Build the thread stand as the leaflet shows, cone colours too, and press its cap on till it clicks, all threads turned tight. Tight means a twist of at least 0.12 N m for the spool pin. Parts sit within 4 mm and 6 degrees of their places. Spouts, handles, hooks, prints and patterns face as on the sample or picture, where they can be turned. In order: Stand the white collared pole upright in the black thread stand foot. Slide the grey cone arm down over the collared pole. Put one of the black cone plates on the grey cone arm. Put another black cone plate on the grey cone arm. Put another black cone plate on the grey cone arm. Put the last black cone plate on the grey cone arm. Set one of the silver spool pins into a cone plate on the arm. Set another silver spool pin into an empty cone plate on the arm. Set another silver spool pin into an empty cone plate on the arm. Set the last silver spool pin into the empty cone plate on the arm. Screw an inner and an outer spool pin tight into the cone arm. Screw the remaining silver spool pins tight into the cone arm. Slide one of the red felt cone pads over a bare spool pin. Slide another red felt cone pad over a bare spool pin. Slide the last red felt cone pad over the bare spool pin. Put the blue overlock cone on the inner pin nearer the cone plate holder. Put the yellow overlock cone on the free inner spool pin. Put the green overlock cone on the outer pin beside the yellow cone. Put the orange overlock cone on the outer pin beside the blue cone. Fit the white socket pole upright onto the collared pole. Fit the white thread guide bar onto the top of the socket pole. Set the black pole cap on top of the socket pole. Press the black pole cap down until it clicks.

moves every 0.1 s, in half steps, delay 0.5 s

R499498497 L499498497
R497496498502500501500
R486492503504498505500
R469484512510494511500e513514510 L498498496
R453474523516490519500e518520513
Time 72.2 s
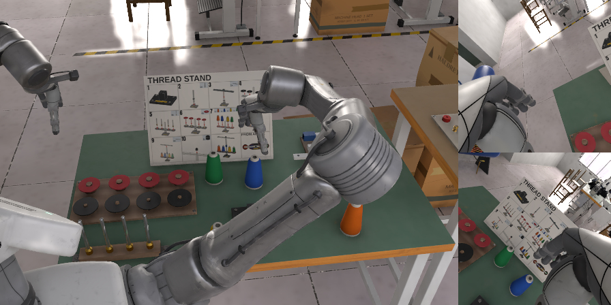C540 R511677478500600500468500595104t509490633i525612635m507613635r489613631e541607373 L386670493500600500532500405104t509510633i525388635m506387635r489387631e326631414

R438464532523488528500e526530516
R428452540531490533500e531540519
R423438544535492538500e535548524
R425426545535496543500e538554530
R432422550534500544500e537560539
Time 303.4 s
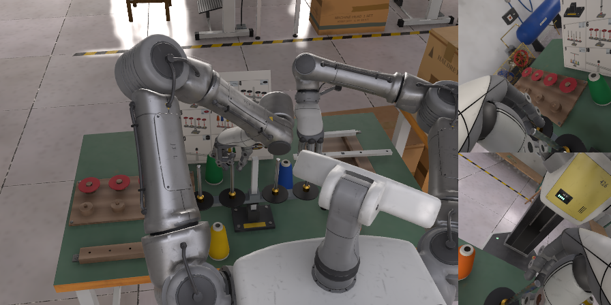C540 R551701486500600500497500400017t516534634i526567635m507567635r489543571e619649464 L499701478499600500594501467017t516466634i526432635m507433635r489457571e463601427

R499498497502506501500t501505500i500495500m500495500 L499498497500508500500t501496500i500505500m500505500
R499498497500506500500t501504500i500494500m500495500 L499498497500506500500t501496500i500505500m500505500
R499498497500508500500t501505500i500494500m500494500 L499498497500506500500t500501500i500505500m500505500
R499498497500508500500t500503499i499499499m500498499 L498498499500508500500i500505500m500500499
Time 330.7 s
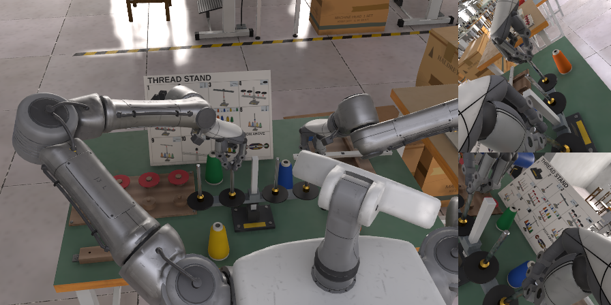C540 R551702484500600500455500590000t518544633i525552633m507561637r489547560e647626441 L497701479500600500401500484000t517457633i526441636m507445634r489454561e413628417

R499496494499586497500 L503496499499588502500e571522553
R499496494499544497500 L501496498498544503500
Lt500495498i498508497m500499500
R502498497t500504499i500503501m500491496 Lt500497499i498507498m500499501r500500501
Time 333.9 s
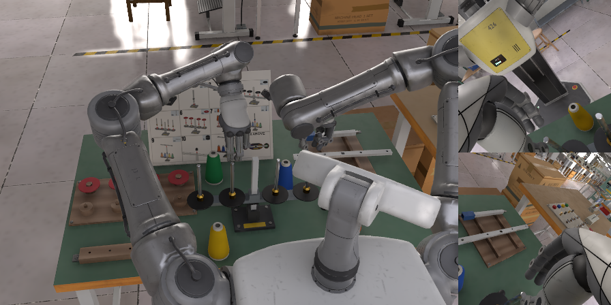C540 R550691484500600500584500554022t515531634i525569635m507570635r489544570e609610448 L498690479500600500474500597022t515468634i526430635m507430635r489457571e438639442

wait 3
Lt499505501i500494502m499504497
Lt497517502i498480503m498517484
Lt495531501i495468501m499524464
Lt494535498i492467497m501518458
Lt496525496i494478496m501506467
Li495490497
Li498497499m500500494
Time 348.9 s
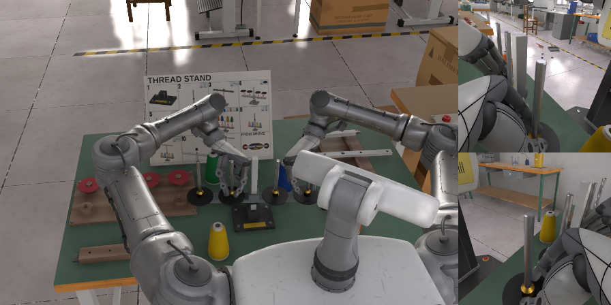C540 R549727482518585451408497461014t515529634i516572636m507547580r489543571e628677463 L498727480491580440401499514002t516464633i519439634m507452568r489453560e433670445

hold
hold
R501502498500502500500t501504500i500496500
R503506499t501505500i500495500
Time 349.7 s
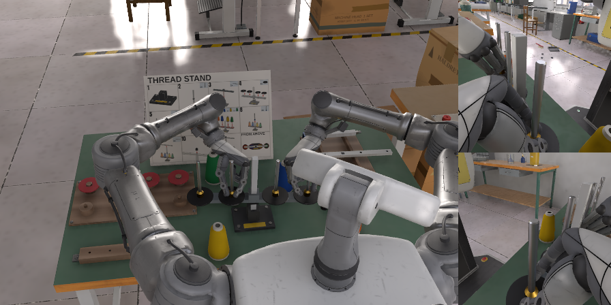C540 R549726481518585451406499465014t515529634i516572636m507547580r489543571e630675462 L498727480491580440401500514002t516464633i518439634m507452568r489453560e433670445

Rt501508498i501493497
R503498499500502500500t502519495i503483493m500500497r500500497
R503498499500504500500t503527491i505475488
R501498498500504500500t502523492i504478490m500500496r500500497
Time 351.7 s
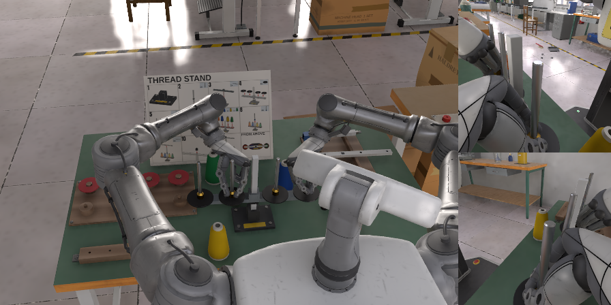C540 R550727480514585449404500474000t517541632i519550631m507548568r489546560e633676461 L498727479491580440401500514002t516464633i518439634m507452568r489453560e433670445

R499494502501504498500t498488502r500499505 Lt508467485
R499494502500500500500t498493501m500500502 Lt509467485
R500494504497490501500t500498500m500500502 Lt509467485
R498498511497482501500t500501500m500500501 Lt509467485
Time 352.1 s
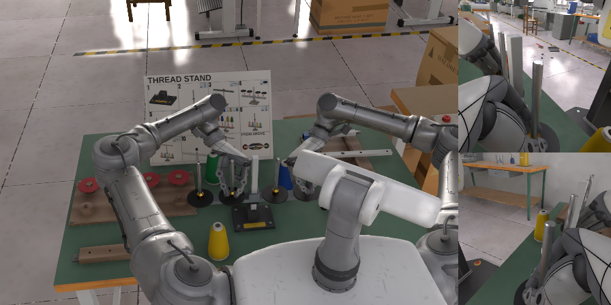C540 R550727480514585449404499472000t517539632i518558633m507547573r489545566e633676461 L498727479491580440401500514002t516464633i518439634m507452568r489453560e433670445

R497500512497480501500 Lt509467485
R499500509497484501500t500502500 Lt509467485
R501500506500490500500 Lt509467485
Lt509467485
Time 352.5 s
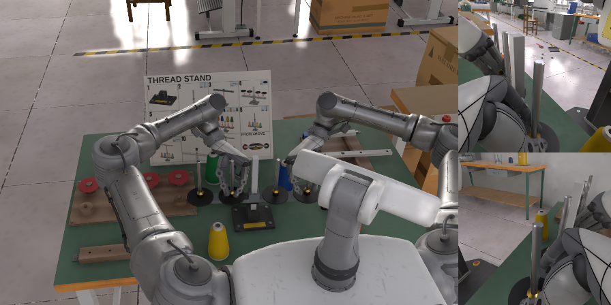C540 R550726481515585449404499471016t515526634i516571635m507547579r489544571e631676462 L498727479491580440401500514002t516464633i518439634m507452568r489453560e433670445

R501500498 Lt509467485
Lt509467485
Lt509467484
Lt509467484
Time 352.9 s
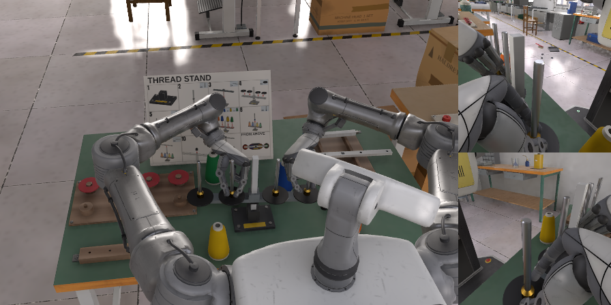C540 R549726484520584449408498460014t515529634i516572635m507547580r489544571e625677464 L498727480491580440401500514002t516463633i518439635m507452568r489453560e433670445

Lt509467484
R503500492500504500500 Lt509467485
R504500486502506501500 Lt509467485
R505498489 Lt509467485
R503498495 Lt509467484
Lt509467484
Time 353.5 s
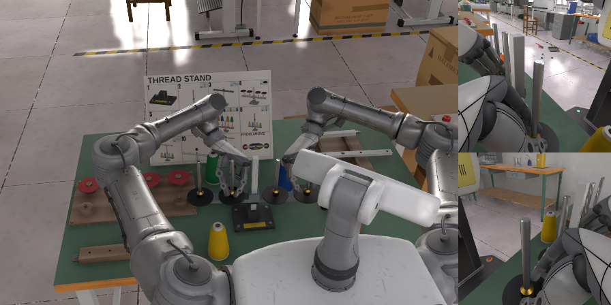C540 R549726484521584450408498460014t515529634i516572635m507547580r489544571e625677464 L498727480491580440401500514002t516463633i518439635m507452568r489453560e433670445

Lt509467484
Lt509467484
Lt509467484
R501500498500502500500t500502500i500499500 Lt509467484
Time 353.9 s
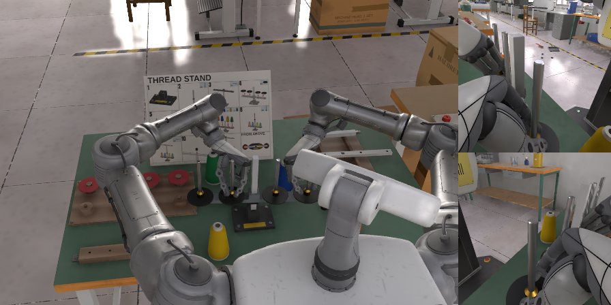C540 R550726482519584450407498462014t515529634i516572635m507547580r489544571e628677463 L498727480491580440401500514002t516463633i518439635m507452568r489453560e433670445

R501502498t501505500i500495500 Lt509467484
R501506498e493498503 Lt509467484
R499504497500502500500t501505500i500495500 Lt510467484
Rt500499500i501495500 Lt510467484
R501500498500504500500t500499500i501495500 Lt510467484
Rt501507498i501494498 Lt510467484
R503500499502502501500t502521493i502483493m500500497r500500497 Lt510467484
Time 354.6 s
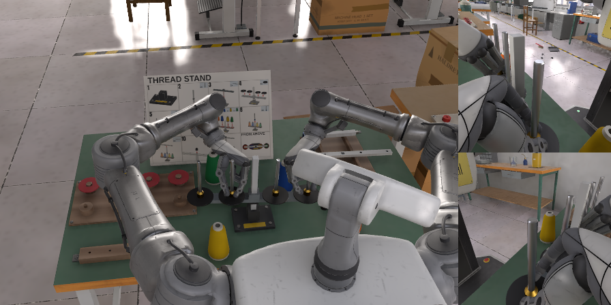C540 R550727482519584449407498463010t515532634i516569636m507547580r489544571e628677463 L498727480491580440401500514002t516463633i518439635m507452568r489453560e433670445

R503500499502504501500t504533487i505472486 Lt510467484
R501500498500504500500t503527490i505476489m500500496r500500497 Lt510467484
Rt502518494i503484494m500500497r500500497 Lt510467484
R501498498500504500500t501515495i502486495m500500497r500500497 Lt510467484
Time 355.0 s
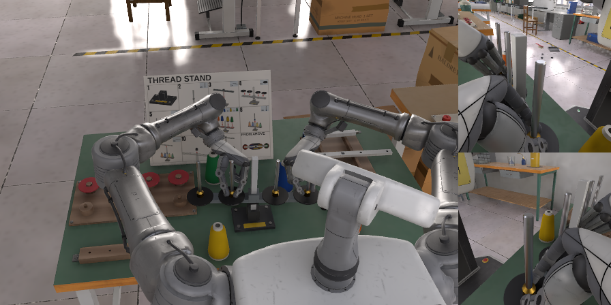C540 R550727482518584449406499465007t516532634i517565636m507547580r489544571e629676463 L498727480491580440401500514002t516463633i518439634m507452568r489453560e433670445

Rt502519494i503483494m500500497r500500497 Lt510467484
R503500499500504500500t502518494i503484494m500500497r500501497 Lt510467484
Rt501516495i502486495m500500497r500501497 Lt510467484
R501500498499504502500t501515495i502486495m500500497r500501497 Lt510467484
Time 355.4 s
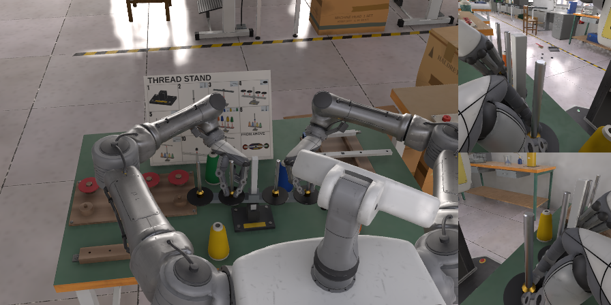C540 R550727482517584449406499467004t516535634i517564635m507547577r489544568e629676463 L498727480491580440401500514002t516463633i518439634m507452568r489453560e433670445

Rt501515496m500500497r500501497 Lt510467484
R502498497500502500500t502517495i503484494m500500497 Lt510467484
Rt502521493i503481492m500501497r500501499 Lt510467484
Rt502519494i503482493r500501499 Lt510467484
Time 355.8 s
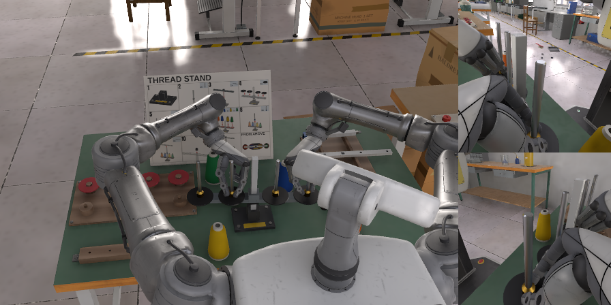C540 R550727482516584449405499469004t516535634i517564635m507547573r489544564e630676462 L498727480491580440401500514002t516463633i518439634m507452568r489453560e433670445

Rt502517494i503484494 Lt510467484
Rt501515495i502486495 Lt510467484
Rt501515495 Lt510467484
Rt501515495 Lt510467484
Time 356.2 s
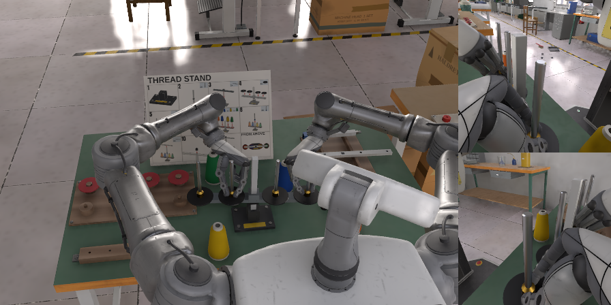C540 R550727482514584448404499471004t516535634i517564635m507548569r489545561e631676462 L498727480491580440401500514002t516463633i518439634m507452568r489453560e433670445

Rt502517494i503484494 Lt510467484i504525488
Rt502516495i503485495 Lt510467484
Rt501515495i502486495 Lt510467484
Rt501517495i502484494 Lt511467484
Rt502521493i503481492 Lt511467484
Rt501515496i502486495 Lt511467484
Rt502517494i503484494 Lt511467484
Rt502520493i503481493 Lt511467484
Rt502524491i504478491 Lt511467484
Rt503527490i505474489 Lt511467484
Rt503530487i505471486 Lt511467484
Rt504532486i506470485 Lt511467484
Rt504533485i506469484 Lt511467484
Rt503529488i504471486 Lt503471487i504527485
R501500498t502524491i504476490 Lt503473488
R502500497500504500500t503528489i505473488 Lt503473487
R503500499502514501500t504531487i504470485 Lt503471487i504522488
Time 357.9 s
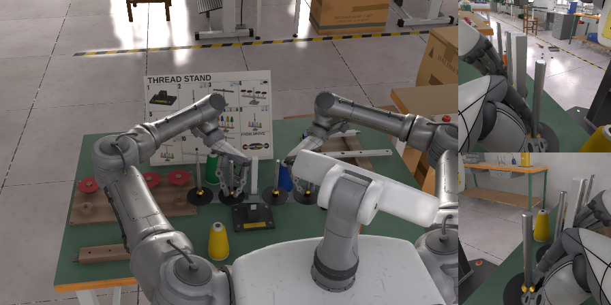C540 R550727482514584448404499471004t516536634i518564635m507549568r489546560e631676462 L498728480491580440401499514002t516463633i519439635m507452568r489453560e433670445

R503500499502522501500t504532486i504468484 Lt503470487i503518490
R505500496499530502500t504533485i506470484 Lt503470487
R506500499499530502500t504533485i506470485 Lt504469486i504518490
R503500499499518502500t504533485 Lt504468486
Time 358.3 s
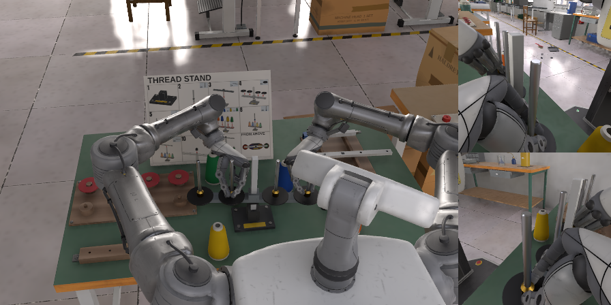C540 R550727482514584448404499471004t516536634i520564635m507549568r489546560e631676462 L498728479491579440401500514000t517460632i520448631m507452568r489453560e432670444

Rt504532486 Lt504468485i504518489
R500500493498502499500t504532486 Lt504467485i504518489
Rt504533486 Lt504467485i504519489
Rt504533486 Lt504467485
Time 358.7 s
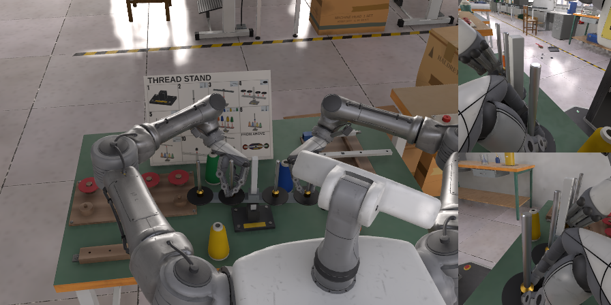C540 R550727482505585447401499488003t516536634i518563635m507548568r489546560e639676458 L498727479491579440401499514000t517461633i520452630m507452568r489453560e433670444

R501500498500500500500t504533485 L501500498500500500500t504467485
Rt504533485 Lt504466484i504520488
Rt504532486 Lt504466484
Rt503531486 Lt504466484
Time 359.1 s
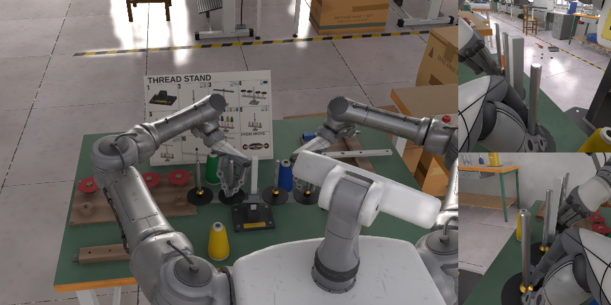C540 R550727483502585447400499494003t516536634i517562635m507548568r489546560e639675458 L498727479491579440401499514000t517461634i520452630m507452568r489453560e432670444

Rt503531486 Lt504466484
R501498498t503531486 L499498497t504465484
Rt503531486 Lt507467484i504519488
Rt503530486i506470484
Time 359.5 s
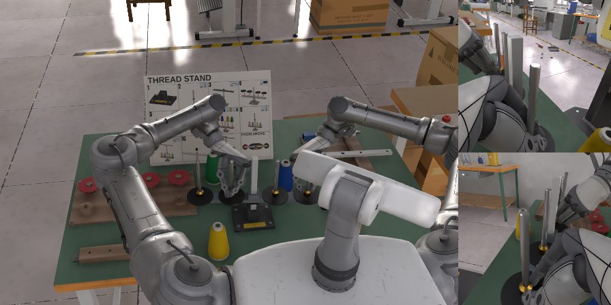C540 R550727483502585447400499494001t516538633i517562635m507548568r489546560e640675458 L498727478491579440401499514000t517461634i520453631m507452568r489453560e432670444

Rt502525488i505473486 L501498498t507468484i505518488
R499498486t502525488 Li505517488
Rt502524488i505474486 Lt505475488i504513491
Rt503516493i503483491m500500502r500499502 L501498506502498501500t502493497i502502498
Rt500498500i500501499m500500505r500497506 L503498511503494502500t499505500i501495501
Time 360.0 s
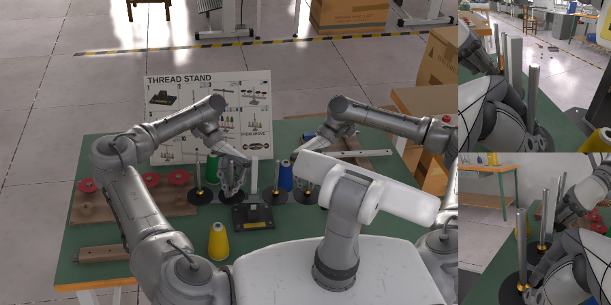C540 R550727485502585447400499494000t518545631i518557633m507548568r489546560e639675458 L498727478491579440401499514000t517461634i520453631m507452568r489453560e431669444

R500500481499496502500t497484503i498515502m500497509r500497508 L503498511t499506500i500492502m500500501r500501501
R500500477498494503500t497481503i495517502m500498509r500498507 Lt499506500i498488503m500501504r500501503
Rt497482502i497517502r500500506 Lt499504500i498491503r500501503
Ri498506500 L501500506i498492502
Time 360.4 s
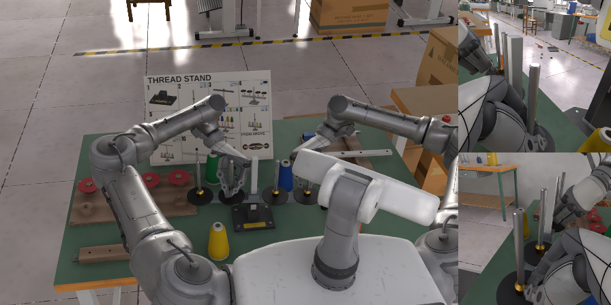C540 R550727485502585447400499495000t518545631i520557634m507548568r489546560e639675458 L498727478491579440401499514000t517462634i520453630m507452568r489453560e432669444

Rt499494500i499500500m500501502 L500492507500502500500t499503500i497489502m500500504r500502504
L501480510499504497500t499505500i497484502m500500506r500501505
R501488503t500498501 L503472514i496484502r500501506
R500472512501502498500t500500501 L500470519501500498500i499492501m500501504r500501504
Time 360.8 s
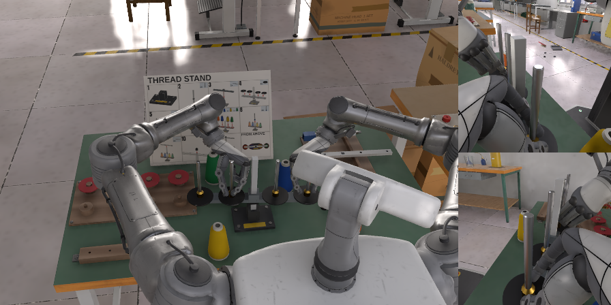C540 R550727482502585447400497492016t515528634i517574636m507546578r489543569e640676458 L499727479492580441401498511005t515469634i520442632m507453571r489454563e432669444

R487454529501500498500t501503500 L485466528500488500500t500500501m500500502r500501503
R468442541501494498500t501504500 L466462536500474500500i501501500m500500502
R434450534501482498500t501504500 L443468528500462500500t500499500i500501500e459482479
R406466515501472498500e374488544 L431480514500454500500e433482461
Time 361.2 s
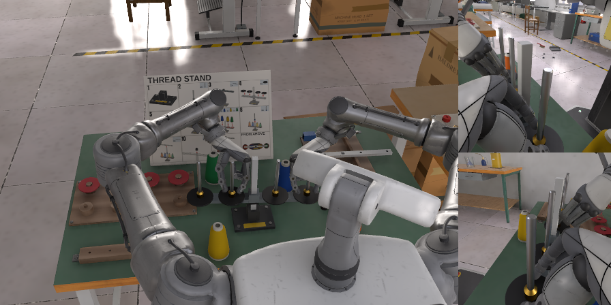C540 R550727483502584446400497492022t514523634i516575636m507547580r489543571e639676458 L499724482492580440401500513018t515473634i516425635m507453577r489456568e435669445

R398482498501468498500e368494538 L423488507500450500500e421488449
R409496488503472499500e381500525 L424490505500450500500e426486445
R444514480503482499500 L428490503500450500500
R484528473503492499500 L434494500500452500500t500499500
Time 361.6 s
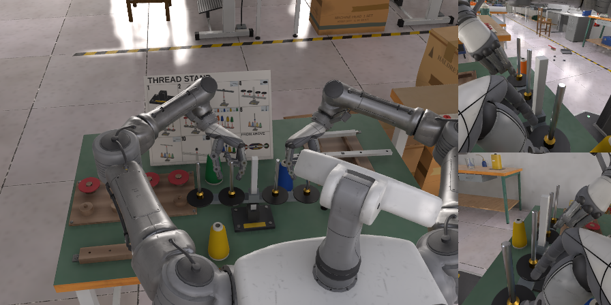C540 R543717490506585447401498487018t515526634i516575636m507547580r489543571e628672463 L493717489502580440400499496019t515473634i516423635m507453579r489457571e431665443

R505528473 L454508488500460500500
R509522477 L476524478500470500500
R507514488 L495532474500482500500
R503506495 L509528477
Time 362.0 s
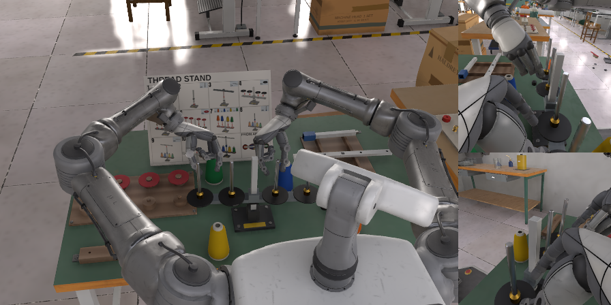C540 R525716489517585450405500467017t515528635i516575636m507547580r489543571e606671469 L477715491524580444408499460019t515473634i516423635m507453579r489457571e413661430

L512516484
Le504500505
L505500496
hold
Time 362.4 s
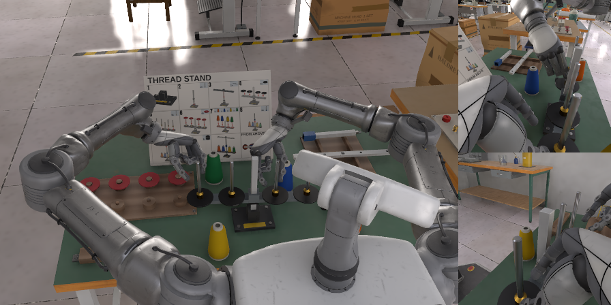C540 R526721484517585450406500467017t515528635i516575636m507547580r489543571e609674468 L471719488536579451420499440018t515472634i516423635m507453579r489457571e403661419

hold
hold
hold
hold
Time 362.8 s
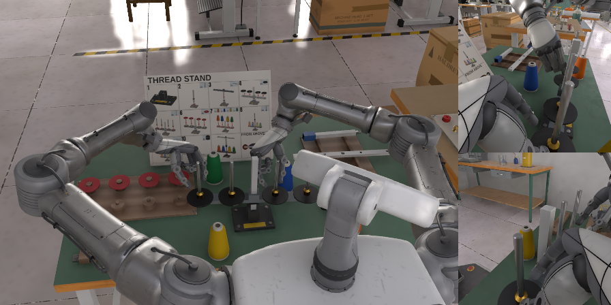C540 R526721484517585450406500467017t515528635i516575636m507547580r489543571e609674468 L472721486536579451420499439018t515472634i516423635m507453579r489457571e402661418

R504498498 L503496499
L504496500
R504498498
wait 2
R505510489500496500500t500501500i500498500 L507508485501496498500i500499500
R509520482500494500500t501504499i501496499 L512520472499494497500t500498500i500502500
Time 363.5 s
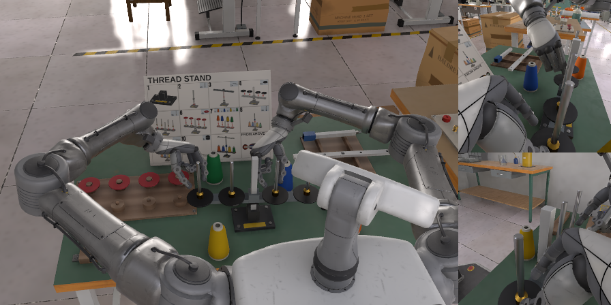C540 R526721484517585450406500467017t515528635i516575636m507547580r489543571e609674468 L472721486536579451420499440018t515472634i516423635m507453579r489457571e402661418

R507520481500494500500t502510498i501491498m500500498r500500498 L512520472499494497500t501493499i501506499r500500499
R507516485500496500500t500501500i500501500m499500500r500499500 L511514479500494500500t500500501i500499500r500500501
R504510490t499497501i499503501m500500501r500500501 L507508485500496500500t500501500i499500500
R503504495500498500500r500500501 L504504493t501494499i500505499m500500499r500500499
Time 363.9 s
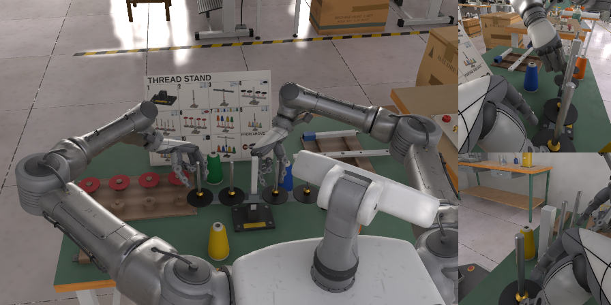C540 R526722484518585450406500466016t515528635i516574636m507547580r489543571e610675468 L473722485537579452421500439018t515472634i516423635m507453579r489457571e402661418

Li501506499m500500498r500500497
Rt500499500 Lt501492498i501506498m500500497
Lt499504500i499496501m499500502r500500501
Lt499505501
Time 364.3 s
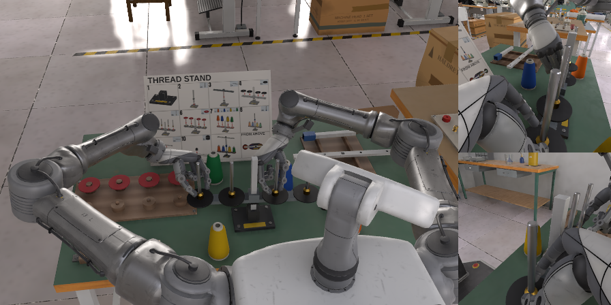C540 R527726481519585451407500463012t515531634i517571635m507547580r489543571e611677468 L475726481540579453423500436016t515471634i516424635m507453580r489457572e399662414

Rt501503500i500498500 Lt499504501i499494502r500500502
R503500499t501506500i500495500 L503500499i500501500
R503504499501502498500i500495500 L503504499502500501500i500503500
Rt500503500i500495500 L503502499502502501500
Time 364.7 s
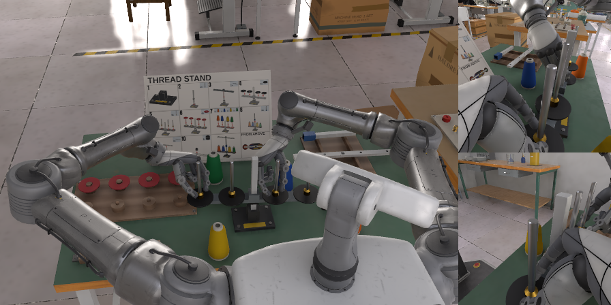C540 R527726481520585451407500462014t515529635i516573636m507547580r489543572e611677468 L475726481540579453424500436010t516467633i517430634m507453578r489457569e399662414

R502500497500502500500t500499500i501495500 Li500502500
R502498497499504502500i501494500 L501498498500502500500i500503500
R501498498i501494500 L502498497500504500500
R503498499502504501500t501510498i501493498m500500499 Li500503500
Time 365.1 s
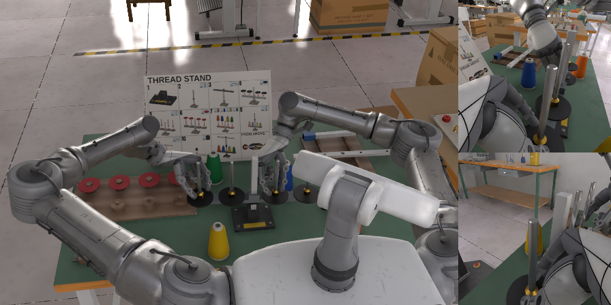C540 R528727481520585451407500463009t516533635i516569636m507547580r489543572e611678468 L475727481540579453423501436016t515471634i516426636m506453580r489457571e399662415

Rt502521494i502483493m500500497r500500497 L503498499500504500500i500503500
R504498498500502500500t503529490i504476489m500500496 Li500503500
R501498498500504500500t503527490i505475489r500500497 L503498499500502500500i500503500
Rt503528489i505474488m500500497r500500497 L501498498500504500500i500503500
